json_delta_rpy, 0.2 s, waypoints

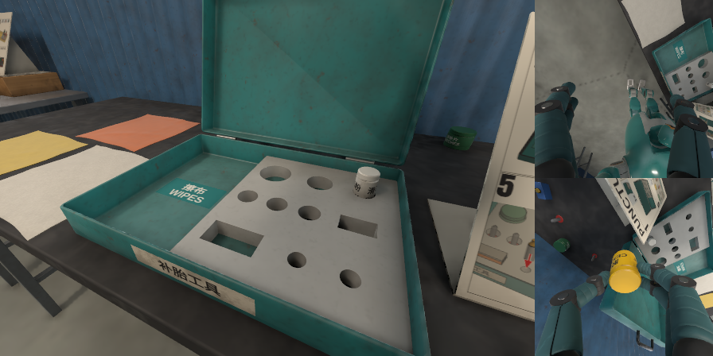R 294 -461 357, 23 1 -97, -6 100 -1, 34, tips 0 -26 145, 12 25 147, -12 26 146. L 474 233 484, 0 0 -100, 0 -100 0, 126, tips 0 75 145, 12 -74 147, -12 -74 147. Base. Head -31 32. Camera 185 -47 241, 73 -44 -52, -52 -85 0

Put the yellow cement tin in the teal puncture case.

{"right": {"position": {"x": 1.4, "y": 5.9, "z": 0.7}, "rotation": {"roll": 0.3, "pitch": 0.0, "yaw": -0.2}, "grip": 0.15, "thumb": {"thumb_x": 0.0, "thumb_y": 14.2, "thumb_z": -4.6}, "index": {"index_x": 0.0, "index_y": -11.7, "index_z": -3.1}, "middle": {"middle_x": 0.0, "middle_y": -10.6, "middle_z": -2.9}}, "left": {"position": {"x": 0.3, "y": -0.4, "z": 0.3}, "rotation": {"roll": 0.1, "pitch": -0.1, "yaw": 0.0}}, "base": {"forward": 0.1, "left": 0.4, "turn_left": 0.0}, "head": {"pan": 0.1, "tilt": 0.0}}
